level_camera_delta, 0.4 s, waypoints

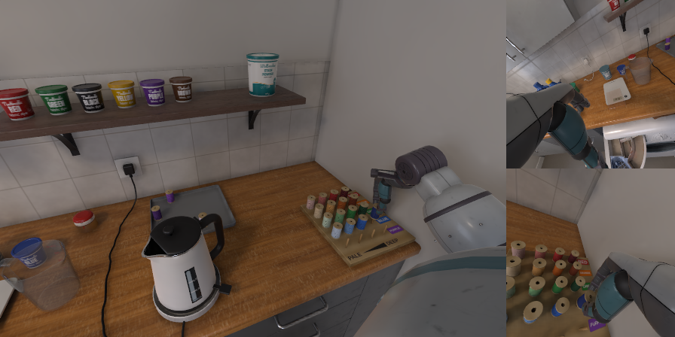R 428 529 622, 0 100 -3, 24 3 97, 12, tips 21 35 153, 23 79 155, 9 56 79. L -604 306 -71, 0 100 0, 64 0 -77, 119, tips 21 14 152, 30 -130 154, 6 -130 154. Base. Head -39 32. Camera 632, 0 52 85, 100 0 0

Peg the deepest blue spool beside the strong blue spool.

R501533500500500500503t500498500i500502500m500500500 L500500500 B500500500
